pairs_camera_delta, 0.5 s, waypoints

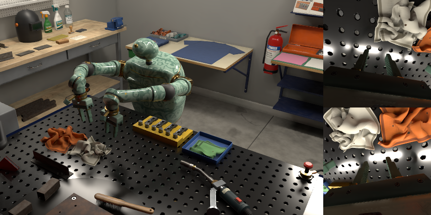R -403 65 1812, 16 92 36, -81 -9 58, 46. L -258 129 1719, -10 85 52, -80 -38 46, 44. Base. Camera 1026, 1 -88 -47

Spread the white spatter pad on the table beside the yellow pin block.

R: position x=+11 y=+31 z=-9 rotation rx=+1.3 ry=+2.7 rz=+3.4 | L: position x=-5 y=+16 z=+1 rotation rx=-3.2 ry=+29.7 rz=+14.9 grip=-1
